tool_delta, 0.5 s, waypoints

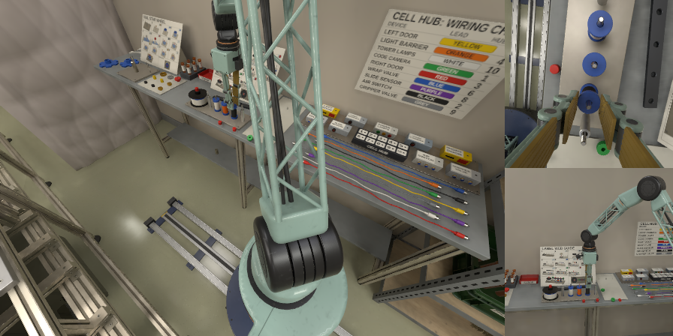R -94 512 834, 0 100 -1, 58 0 82, 34. Base. Camera 612, 0 77 63, 100 0 0

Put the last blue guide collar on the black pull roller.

R500500505500500499490 B501500500
